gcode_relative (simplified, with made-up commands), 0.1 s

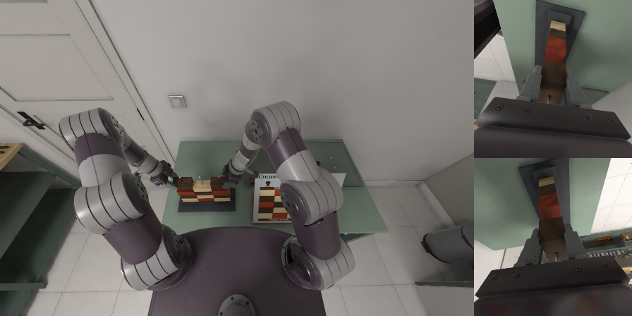R 392 51 225, -2 37 -93, -100 -1 1, 40. L 388 290 226, 1 -36 -93, 100 2 0, 40. Base. Head 0 54. Camera 16 2 944, 58 0 -81, 0 -100 0

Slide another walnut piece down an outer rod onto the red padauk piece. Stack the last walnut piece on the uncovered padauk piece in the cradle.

T1 G91 G1 X0.3 Y0.6 Z-8.8 A0.0 B0.0 C0.0 S29.6
T2 G91 G1 X0.7 Y-0.2 Z-8.4 A-0.3 B0.0 C-0.2 S29.6
